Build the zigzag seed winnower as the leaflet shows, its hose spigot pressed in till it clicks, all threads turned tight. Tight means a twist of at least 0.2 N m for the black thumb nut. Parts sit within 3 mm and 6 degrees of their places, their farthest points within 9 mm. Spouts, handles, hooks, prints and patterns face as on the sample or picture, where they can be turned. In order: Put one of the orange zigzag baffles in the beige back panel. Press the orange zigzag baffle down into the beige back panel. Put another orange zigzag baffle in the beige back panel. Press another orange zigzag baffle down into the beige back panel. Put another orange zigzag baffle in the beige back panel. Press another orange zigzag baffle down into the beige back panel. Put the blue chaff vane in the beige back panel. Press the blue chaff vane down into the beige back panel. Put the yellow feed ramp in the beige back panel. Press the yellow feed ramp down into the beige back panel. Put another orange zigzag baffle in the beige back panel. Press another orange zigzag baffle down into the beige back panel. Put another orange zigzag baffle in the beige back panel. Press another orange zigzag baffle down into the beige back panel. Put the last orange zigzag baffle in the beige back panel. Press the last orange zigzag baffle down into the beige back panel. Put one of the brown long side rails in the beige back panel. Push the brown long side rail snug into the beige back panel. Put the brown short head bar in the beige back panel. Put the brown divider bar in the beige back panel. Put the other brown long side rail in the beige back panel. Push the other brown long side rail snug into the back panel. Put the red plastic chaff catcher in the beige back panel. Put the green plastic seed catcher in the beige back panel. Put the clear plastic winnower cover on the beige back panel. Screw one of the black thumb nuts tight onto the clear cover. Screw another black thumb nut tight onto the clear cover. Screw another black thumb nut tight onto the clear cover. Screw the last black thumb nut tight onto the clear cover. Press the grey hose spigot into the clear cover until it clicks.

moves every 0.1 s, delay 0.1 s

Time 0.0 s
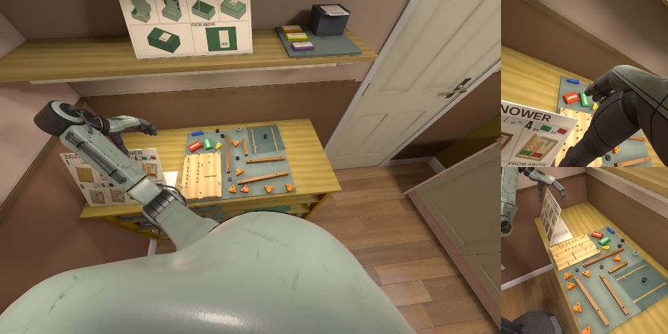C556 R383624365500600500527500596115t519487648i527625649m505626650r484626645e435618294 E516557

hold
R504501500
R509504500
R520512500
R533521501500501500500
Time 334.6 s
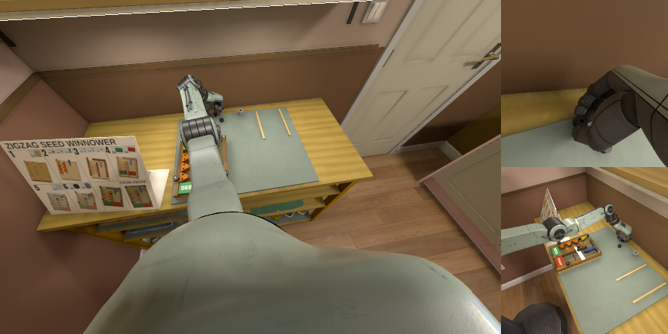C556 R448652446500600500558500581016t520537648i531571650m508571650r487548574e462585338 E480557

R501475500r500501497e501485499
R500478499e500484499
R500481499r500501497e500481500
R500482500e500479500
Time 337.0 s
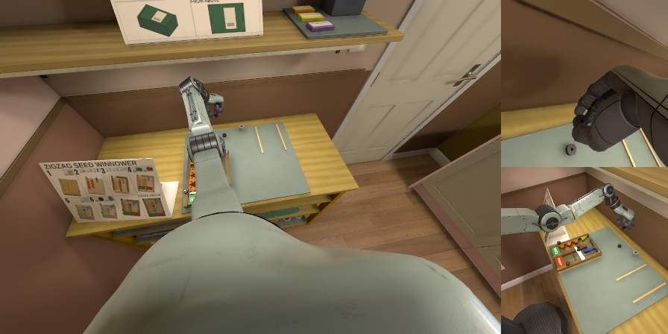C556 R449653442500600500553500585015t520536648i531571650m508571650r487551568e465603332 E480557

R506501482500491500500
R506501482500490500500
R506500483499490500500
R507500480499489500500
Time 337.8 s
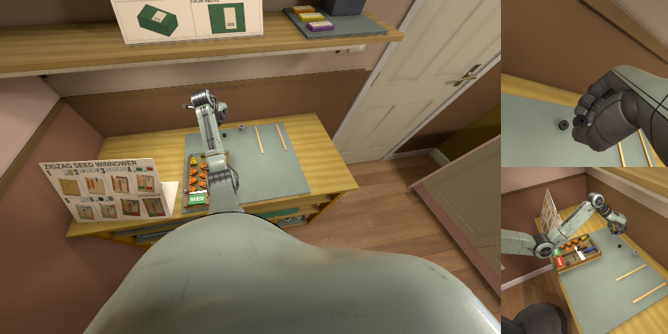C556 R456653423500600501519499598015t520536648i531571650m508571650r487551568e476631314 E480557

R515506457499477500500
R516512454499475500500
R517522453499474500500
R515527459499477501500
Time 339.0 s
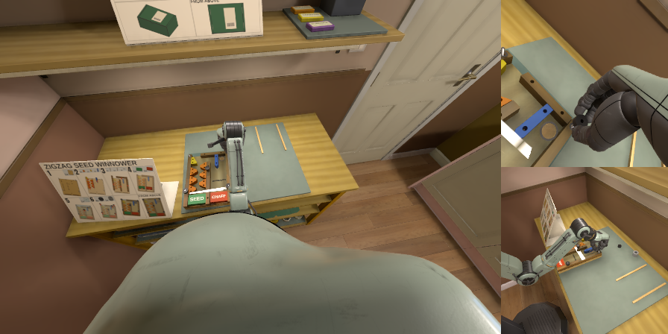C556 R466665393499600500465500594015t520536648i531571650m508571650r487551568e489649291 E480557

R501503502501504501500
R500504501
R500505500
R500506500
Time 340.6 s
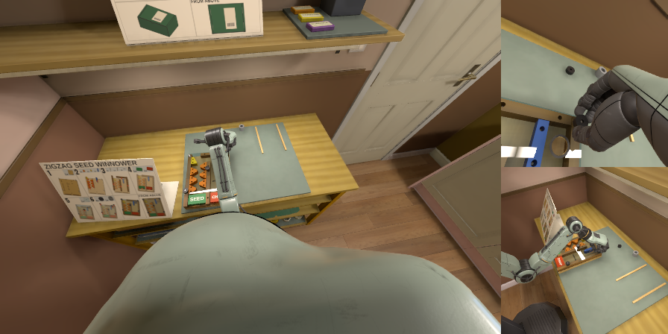C556 R466670394498600501534499594015t519536648i531571650m508570650r487551568e481649288 E480557

R500501500500507499500
hold
hold
R500500500498500500500t503510498i499494498m500497499
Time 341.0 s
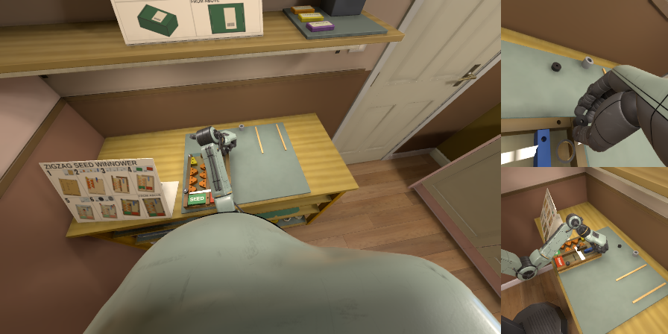C556 R466670394499600502545499589015t519536648i531571650m508570650r487551568e480649289 E480557

R501499498t501503500i499498500m500499500
R510499490499498500500t500499500i500501500m500500499
R518499484499496500500m500500499
R518500495499495500500t499498500m500502500
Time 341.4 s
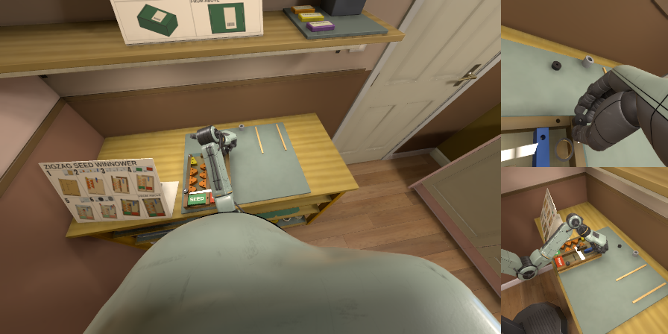C556 R469670391499600500543500590018t520536648i532578651m508570649r487551568e483650286 E480557

R507500512500494500500t499498500i499495498
R482500521500495500500t500496500i499501499m500504501r500500501
R462501518500495499500t500495500i500507500m500508500r500498505
R465500503500495500500m500508500r500499506
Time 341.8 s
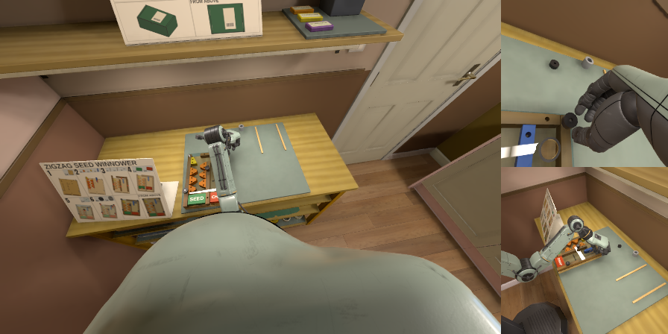C556 R467670396499600499536501593026t514529648i531574649m508574650r487551568e480648292 E480557

R481499488501495500500t505502500i500505500r500499506
R505499483501495500500t501501500r500499506
R523499487500495500500t500502500r500499506
R532501491499495500500r500499504
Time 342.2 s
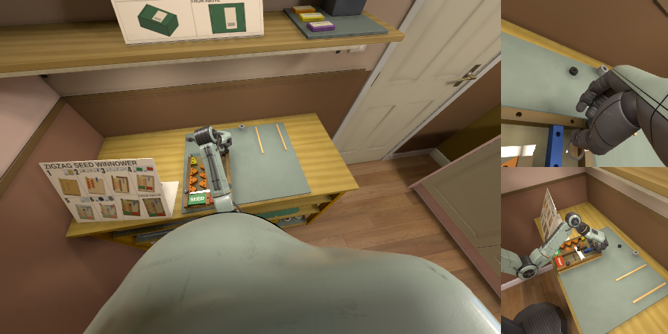C556 R463670392500600500528500596034t520530649i531580649m508585651r487549577e482650287 E480557

R530501494500495501500m500495498
R519500505500496500500i499497500m500498500
R504499517500496500500i499496500
R479500519500495500500i500499500
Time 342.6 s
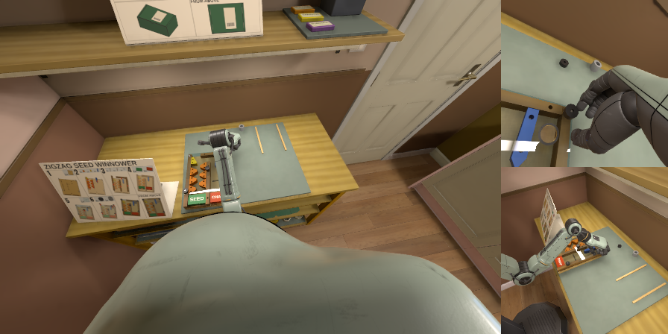C556 R472670393500600500521501598030t519531648i531581650m508580650r487548579e485650288 E480557

R461501511500495500500
R466500495500495500500m500501500
R484500483500495500500t505506500
R508500484500495500500t502502500
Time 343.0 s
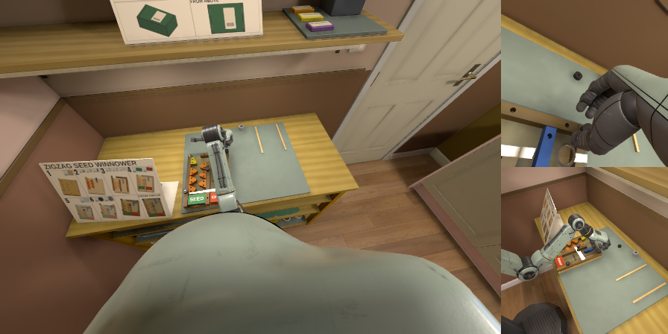C556 R460670394500600499513501599031t519531649i531580650m508581650r487548579e482649288 E480557

R525499492500495500500
R533500497500495500500t499500500m500497499
R531501500500496501500t499500500m500494498
R518501509500496500500m500498500
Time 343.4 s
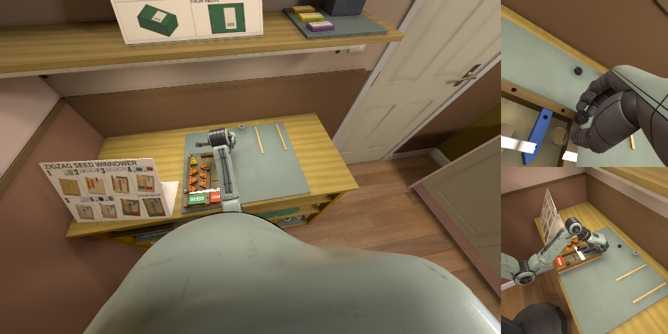C556 R469670391500600500505500600032t520532649i532584650m508581650r487548579e487651285 E480557

R500500517500495500500i499496500
R476499514500495500500i499499500
R460500503500495500500
R468500489500495500500
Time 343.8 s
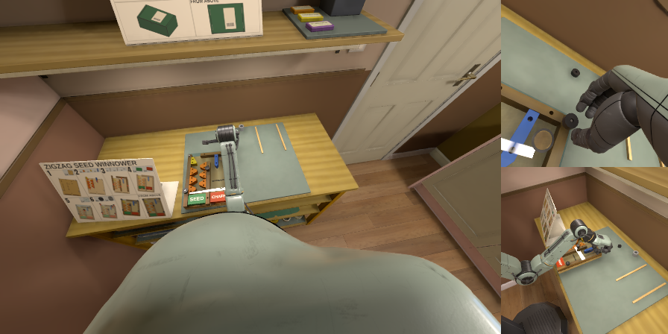C556 R466670396500600499498501600033t514528649i531580650m508580650r487548579e484649290 E480557

R487500481500495500500t505505500
R510500486500495500500
R526500497500495500500t501500500
R533501503500496500500
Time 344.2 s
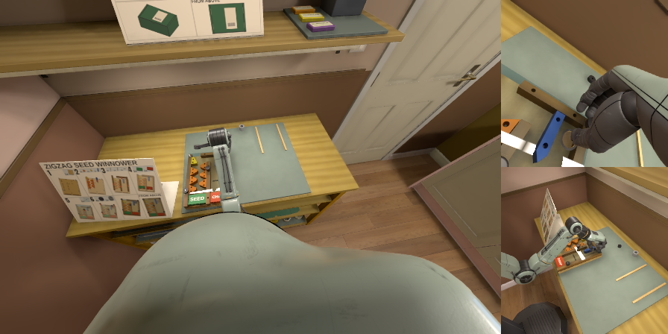C556 R463670391500600500490501599032t520532649i530580650m509585651r487548579e487651286 E480557

R531501505500496500500m499495498
R517500512500496500500m500498499
R498499518500495500500
R474500510500495500500m500501500
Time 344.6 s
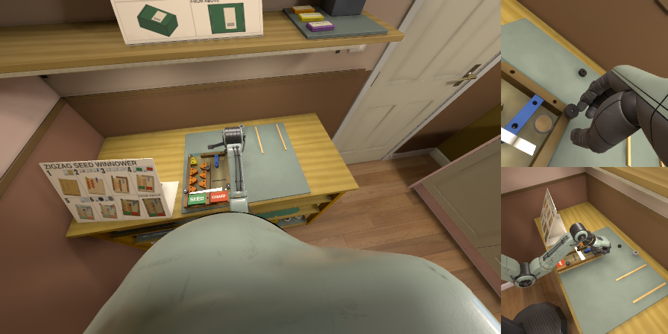C556 R472670395500600500483500599030t520532649i530581650m508580650r487548579e489649290 E480557

R459501495500495500500
R471500482500495500500
R492499479500495500500t504506499
R513500489500495500500t501502500
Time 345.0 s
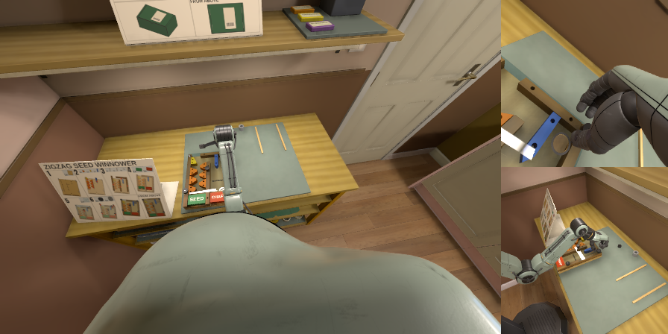C556 R461670392500600499475501597031t519531649i530580650m508581650r487548579e487650287 E480557

R526501502500496500500
R532501509500496500500m500498500
R529501511499495501500m500495499
R514500515500495500500
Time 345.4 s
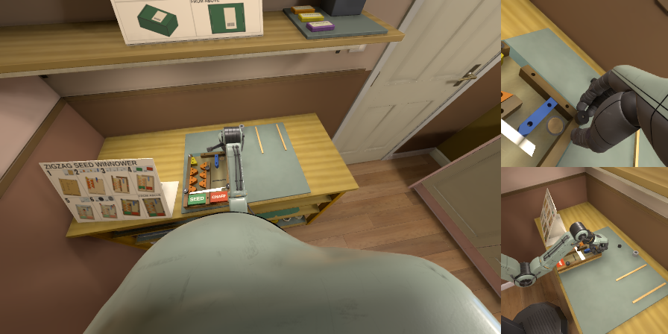C556 R470670392500600500468500595032t520532649i531584650m508582650r487548579e491650289 E480557

R495500516500496500500
R473499504500496500500
R461500488500495500500
R474500477500495500500t502501500
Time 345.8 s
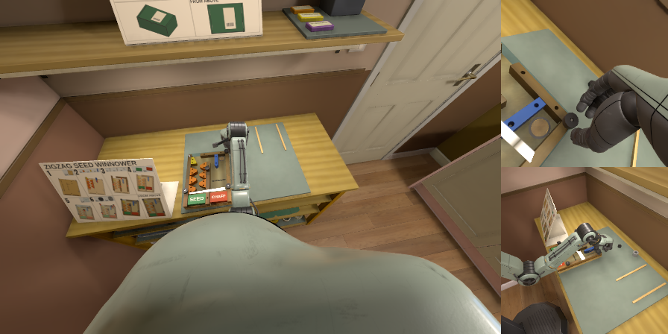C556 R465671395500600499461501592034t515528649i530580650m508580650r487548579e488648291 E480557

R496500477501495500500t504505499
R515500491500495500500t501501499
R526500507499495500500
R530501516499495500500t499500500
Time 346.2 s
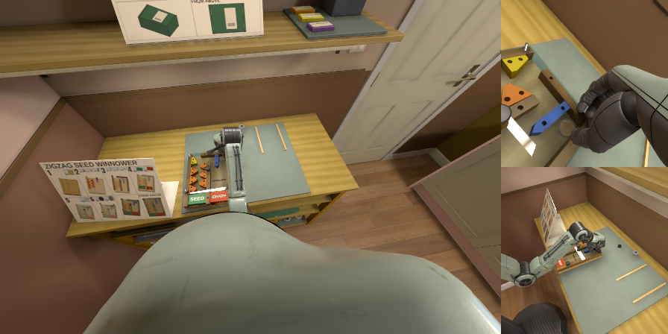C556 R464670390500600500453500589031t520532648i530580650m509585651r487548579e490650290 E480557

R527501517500495500500
R512500517500496500500
R492499514500496500500
R472499498500495500500
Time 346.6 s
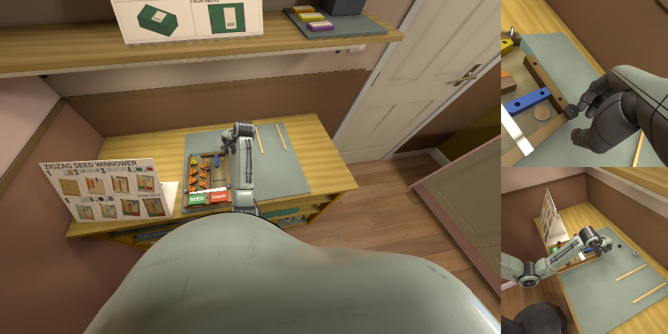C556 R471671397500600499447501585029t519532648i530581650m508580650r487548579e492646296 E480557

R464500481500495500500
R479501473500495500500
R500500477501495500500t505504500
R517500495500495500500t502501500
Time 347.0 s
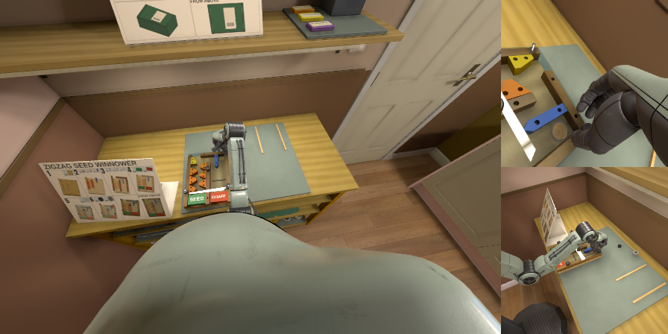C556 R461671390501600499441501580030t519531649i530580650m508580650r487548579e490649290 E480557

R524501512499495500500
R527500521499496500500t499500500m499498500
R524501521500496500500m499495499
R508500519500496500500
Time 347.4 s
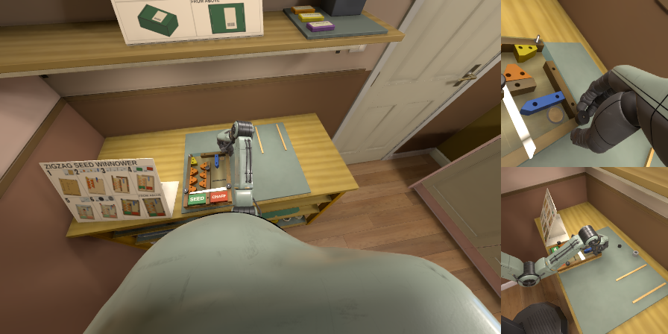C556 R470671394500600499434501576032t520532649i531584650m508581650r487548579e494646296 E480557

R489499513500495500500m500500499
R474499494501495500500m500501500
R469500474501495500500
R485500469500496500500t502501500
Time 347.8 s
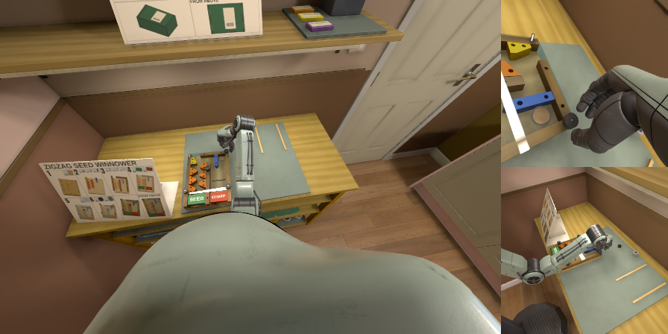C556 R464671395500600499429501570033t515528649i530580650m508581650r487548579e491646296 E480557

R503500478500496500500t505505499
R513500501500495500500t501501500
R514501521499495500500
R508500519499497500500
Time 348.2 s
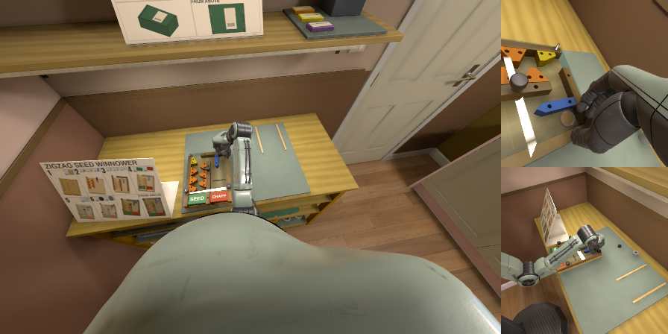C556 R465671391501600500424500565030t520532649i530580650m508582650r487548579e493646298 E480557

R503500507
hold
hold
R512500507
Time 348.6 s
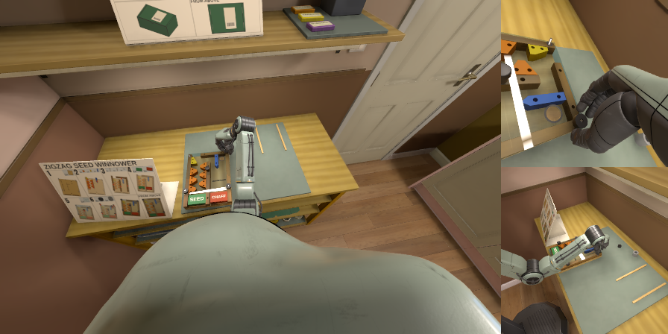C556 R466671394500600499423501564030t519531649i530580650m508581650r487548579e493644299 E480557

R521501514
R508500515
R488499509i500499500
R473499489
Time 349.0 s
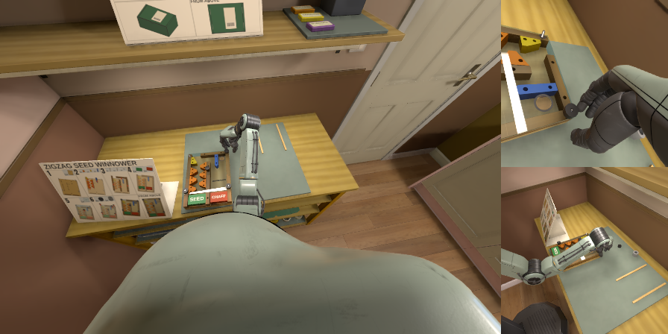C556 R470671398500600499423501564030t519531649i530580650m508581650r487548579e494642303 E480557

R471500470
R487500468
R505500478t504505499
R517501499t501502500
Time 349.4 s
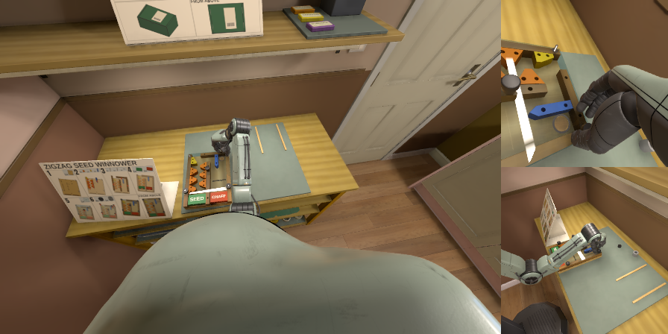C556 R463671389501600500423501564031t519531649i530581650m508581650r487548579e492647294 E480557

R520501516
R522501525
R519501524m499494499
R505499519m500497499
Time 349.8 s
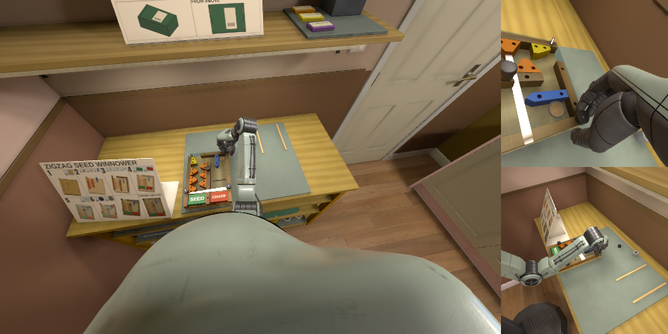C556 R470671395500600499423501563032t520532649i531584651m508582650r487548579e496643300 E480557

R488499511i499496499m500499500
R474499490i500499500m500501500
R471500471
R486500469
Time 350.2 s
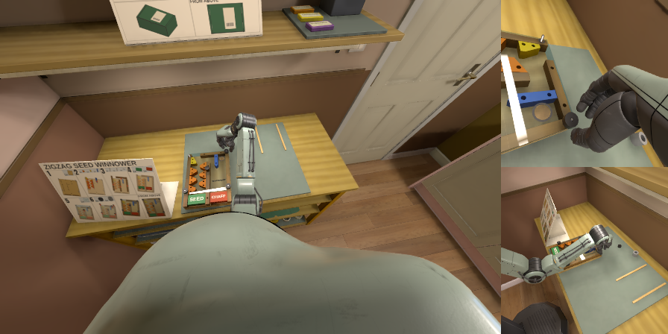C556 R464671394501600499423501564033t516529649i530580650m508580650r487548579e492645298 E480557

R505500479
R518501499
R520501516
R521501525
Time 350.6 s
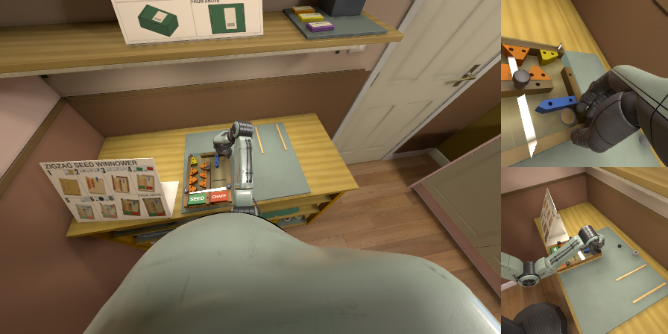C556 R466671390500600500423500563032t519532649i531580650m509585651r487548579e494646297 E480557

R519501525m500494499
R505500520
R488499511i499496499m500499500
R474499490m500501500
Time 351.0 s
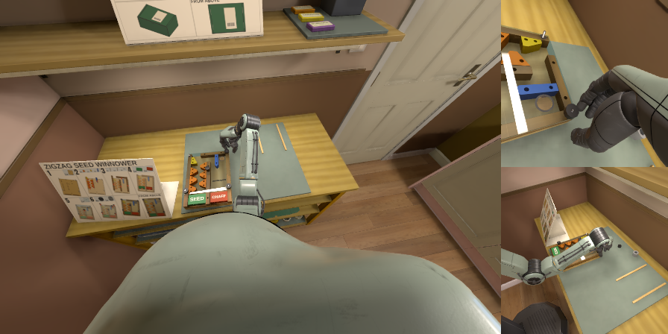C556 R470671398500600499423501564029t519532649i531581650m508580650r487548579e494642303 E480557

R471500471
R487500468t502500500i500501500
R505500478t504504499
R517501499
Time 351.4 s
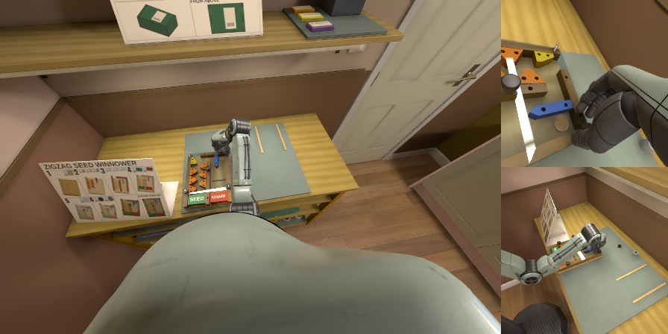C556 R463671389501600500423501564031t519531649i530580650m508581650r487548579e492647294 E480557

R520501517
R522500525t499500500
R520500525m499494498
R505500520i499496499
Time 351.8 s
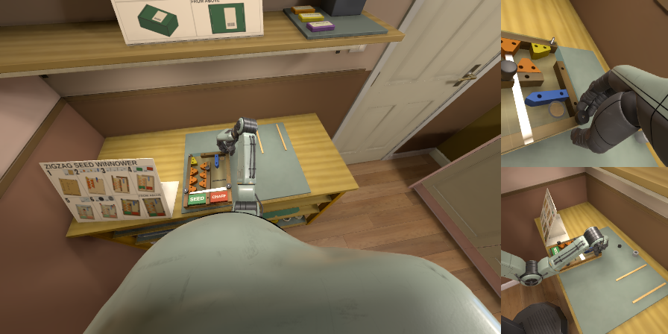C556 R470671394500600499423501563032t520532648i531585651m508582650r487548579e496643300 E480557

R487500511m500499500
R473499490i500499500
R472499471
R487500468t503501500m500501500
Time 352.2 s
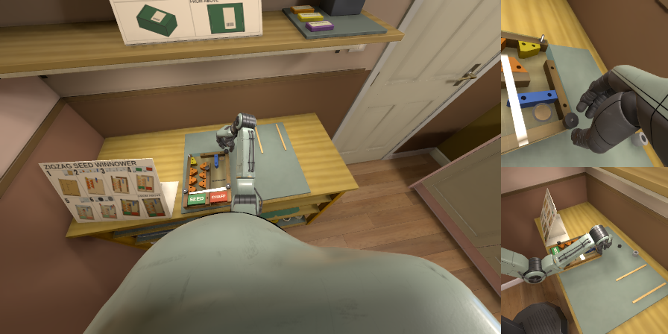C556 R464671395501600499423501564032t513529648i530580650m508580650r487548579e492645298 E480557

R504500477t507505500
R517500499t502501500
R520501517
R521501525m499497499
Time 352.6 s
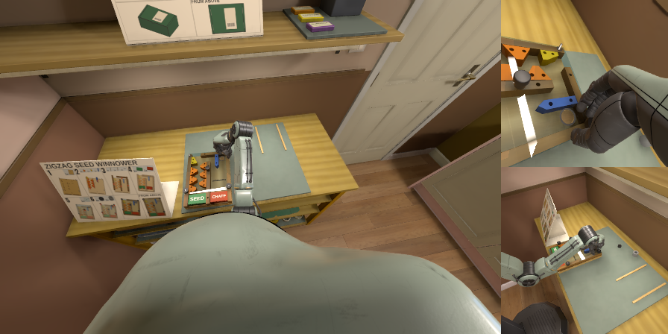C556 R466671390500600500423500563032t520532649i530581650m509585651r487548579e494646297 E480557

R520500525m499494499
R505499519
R488499511i499496499
R474500490i500499500m500501500
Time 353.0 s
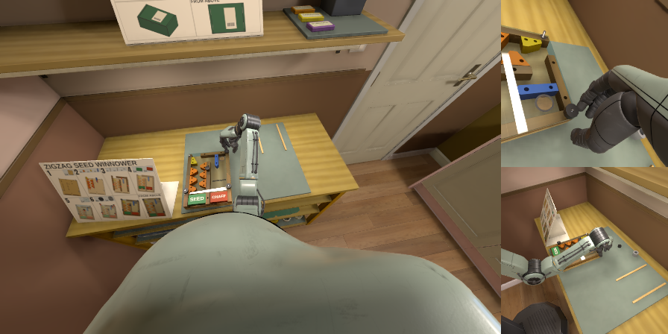C556 R470671398500600499423501564030t520532649i531581650m508580650r487548579e494642303 E480557

R471500471m500501500
R486500468t501501500
R504499479
R514500503
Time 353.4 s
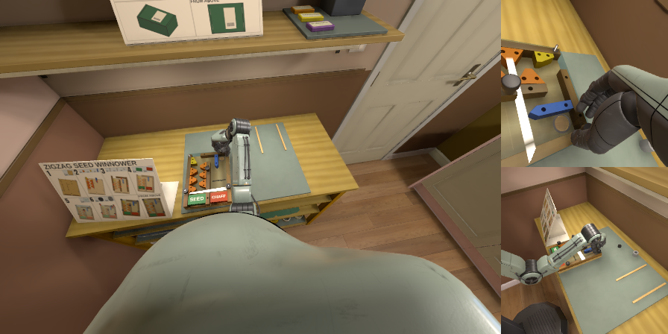C556 R462671388501600500423501564031t519531649i531580650m508581650r487548579e492647294 E480557

R513501521
R507501519
hold
hold
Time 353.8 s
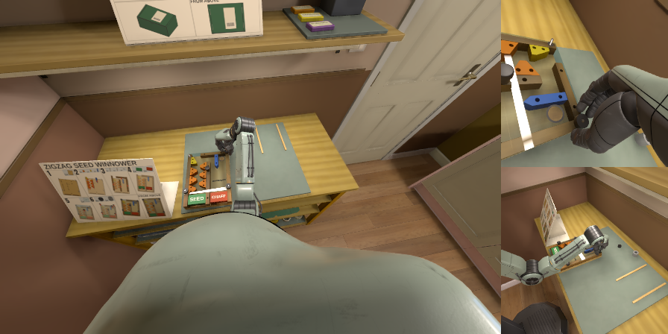C556 R466671393500600499423501564030t519531649i531580650m508581650r487548579e493644298 E480557

hold
R512500507
R521500515
R508500515500499500500
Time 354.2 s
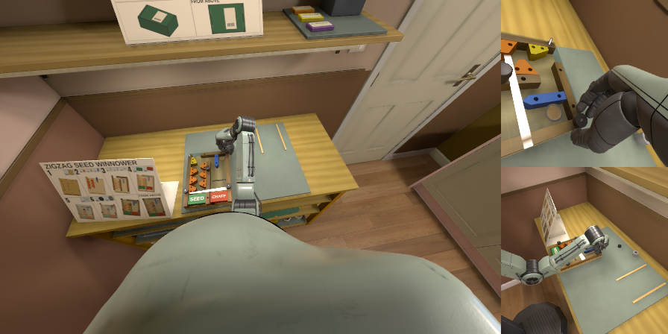C556 R470671396501600499423501564031t519531649i531582650m508581650r487548579e495643301 E480557

R488500509
R473500489
R471500470
R487500467500499500500
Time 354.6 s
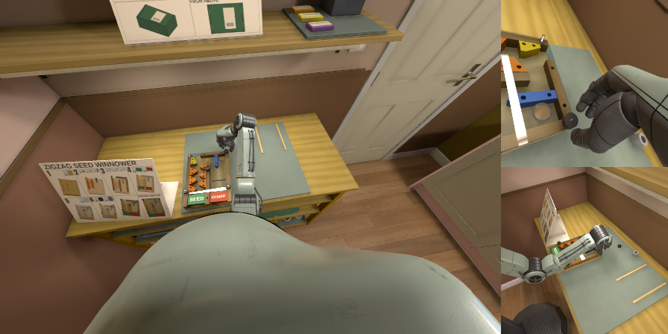C556 R464671395501600499422501563034t515528649i531580650m508581650r487548579e492645298 E480557

R505499478
R517500499
R520501517499499501500
R521501525
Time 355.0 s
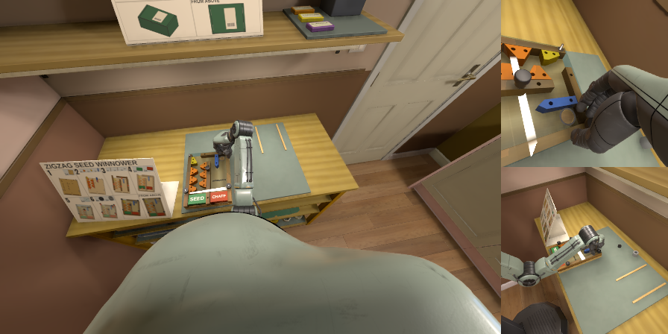C556 R466671389500600500421501562032t519531649i531580650m509585651r487548579e494646297 E480557

R519500525500500500500m499494499
R504499520
R487499510i499496499m500499500
R474500489501499499500i500499500
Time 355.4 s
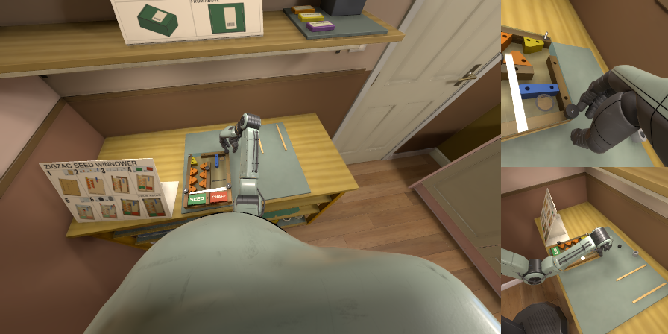C556 R469671398500600499421501561030t519531649i531581650m508580650r487548579e494641303 E480557

R472500470m500501500
R488500468500499500500i500501500
R505499479
R513500503
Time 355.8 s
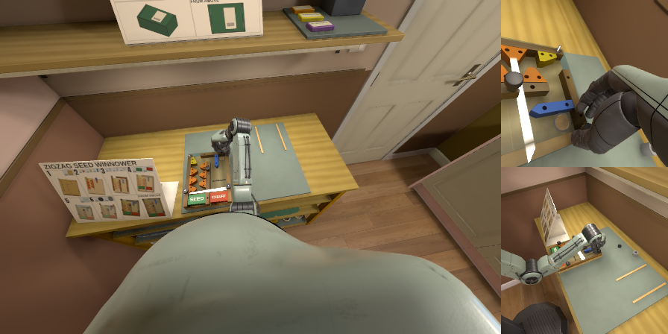C556 R463671389501600500420501560031t519531649i531580650m508581650r487548579e493647295 E480557

R511501521
R506501519
R502500507500499500500
hold
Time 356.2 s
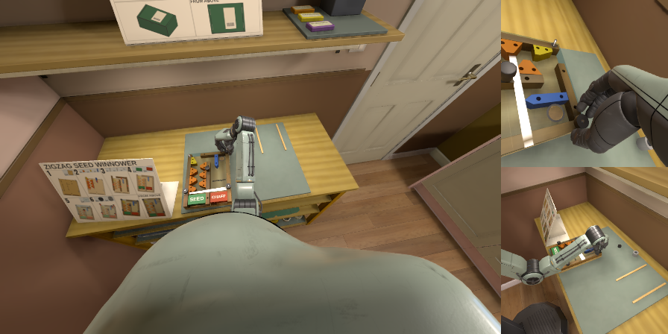C556 R466671393500600499420501560031t519531649i531581650m508581650r487548579e493644299 E480557

hold
hold
hold
R499501500
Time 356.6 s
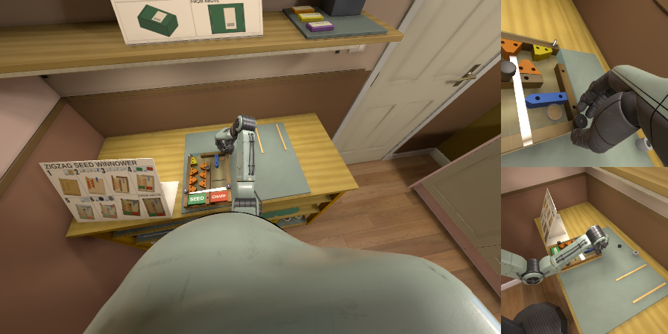C556 R466671394500600499420501559031t519531649i531581650m508581650r487548579e493644300 E480557

R499501500
hold
hold
Rt500502500i500498500m500498500
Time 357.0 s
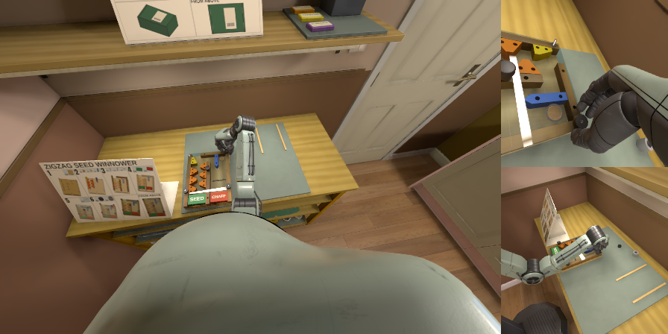C556 R466671394500600499420501559031t519531649i531581650m508581650r487548579e493644300 E480557

Rt500506500i500495500m500495500
Rm500495500
Rt500502500i500495500m500495500
Rt500499500i500495500m500495500
